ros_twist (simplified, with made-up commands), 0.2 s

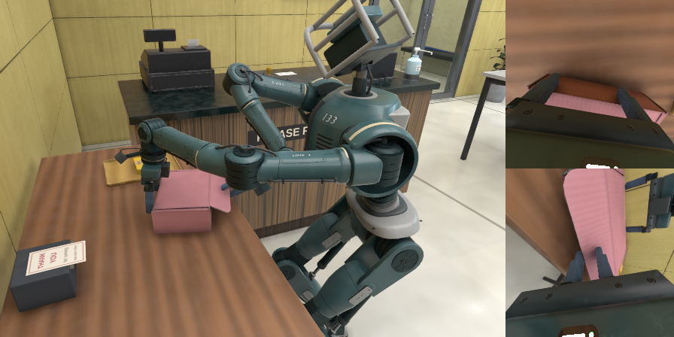R 391 -11 55, 87 -1 -50, 50 0 87, 23. L 608 24 63, 11 0 -99, -1 -100 0, 108. Base. Camera 417 917 615, -10 -88 -46, -99 10 2

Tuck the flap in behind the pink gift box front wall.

right_twist: {linear: {x: 0.017, y: 0.001, z: -0.020}, angular: {x: 0.01, y: -0.03, z: 0.00}}
right_gripper: {position: 0.022}
left_twist: {linear: {x: 0.000, y: 0.000, z: 0.000}, angular: {x: 0.00, y: 0.00, z: 0.00}}
left_gripper: {position: 0.108}
cmd_vel: {linear: {x: 0.000, y: 0.000}, angular: {z: 0.00}}
